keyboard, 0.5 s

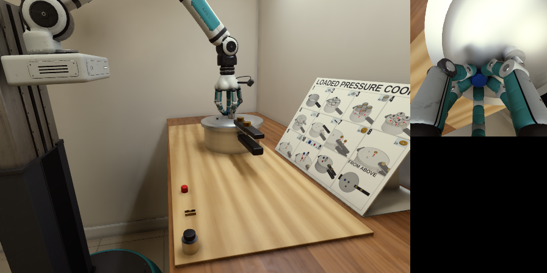R 87 191 965, 0 100 0, -99 0 -12, 23, tips 0 -19 146, 19 -6 147, 12 16 147, -12 16 146, -18 -6 146. Base. Camera 328, -1 30 96, 100 4 0

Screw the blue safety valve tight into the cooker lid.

> e40 x17 thumb 0 3 -1 index -4 1 -2 middle -3 -4 -2 ring 2 -3 -2 little 4 1 -2
